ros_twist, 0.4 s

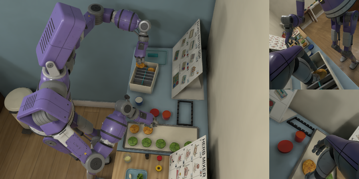R 439 -43 67, 0 6 -100, 100 -8 0, 62, tips 15 8 124, 24 85 126, 7 85 125, -10 40 66. L 387 346 135, 0 -1 -100, 22 98 -1, 2, tips 15 -33 125, 16 -57 126, 7 -44 69, -10 -41 61. Base. Camera 512 -770 1395, -9 58 -81, 100 5 -8

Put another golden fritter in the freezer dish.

right_twist: {linear: {x: 0.004, y: -0.009, z: -0.005}, angular: {x: -0.04, y: 0.02, z: 0.01}}
right_gripper: {position: 0.062}
right_thumb: {thumb_x: 0.000, thumb_y: 0.000, thumb_z: 0.000}
right_index: {index_x: 0.000, index_y: 0.000, index_z: 0.000}
right_middle: {middle_x: 0.000, middle_y: 0.000, middle_z: 0.000}
right_ring: {ring_x: 0.000, ring_y: 0.000, ring_z: 0.000}
left_twist: {linear: {x: 0.001, y: 0.000, z: 0.000}, angular: {x: 0.02, y: 0.00, z: 0.00}}
left_gripper: {position: 0.000}
left_thumb: {thumb_x: 0.000, thumb_y: 0.000, thumb_z: 0.000}
left_index: {index_x: 0.000, index_y: 0.000, index_z: 0.000}
left_middle: {middle_x: 0.000, middle_y: 0.000, middle_z: 0.000}
left_ring: {ring_x: 0.000, ring_y: 0.000, ring_z: 0.000}
cmd_vel: {linear: {x: 0.000, y: 0.000}, angular: {z: 0.000}}
